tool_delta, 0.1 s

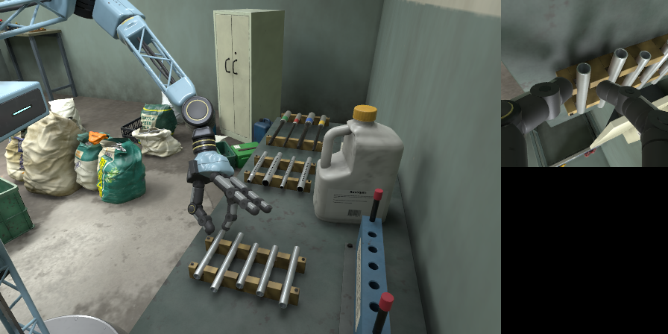R -82 486 591, 19 75 -63, 86 -44 -27, 24, tips 0 -25 176, 30 124 158, 0 23 178, -30 122 159. Camera 1364, 0 49 87, 100 0 0

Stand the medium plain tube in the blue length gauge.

R507500517500500500499t500500500i500502498m500500500r500503497
